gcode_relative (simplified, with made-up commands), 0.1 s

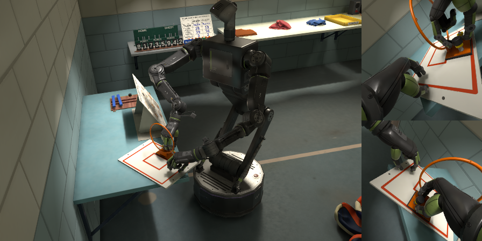R 538 21 766, 7 5 -100, 98 20 8, 27, tips 15 26 125, 24 68 125, 6 68 125, -10 40 65, -21 39 58. L 631 137 739, 26 -32 -91, -57 71 -41, 30, tips 15 -25 124, 24 -69 125, 6 -70 125, -10 -40 66, -22 -39 59. Base. Camera 1428 1037 1724, -59 -62 -51, -70 71 -6

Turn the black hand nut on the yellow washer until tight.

T1 G91 G1 X0.7 Y0.2 Z0.5 A0.1 B-0.6 C3.3 S16.8
T1 M100 (thumb) -0.1 1.0 0.5
T1 M100 (middle) 0.0 -1.3 -0.3
T2 G91 G1 X0.0 Y0.0 Z0.0 A0.0 B0.0 C0.0 S43.0
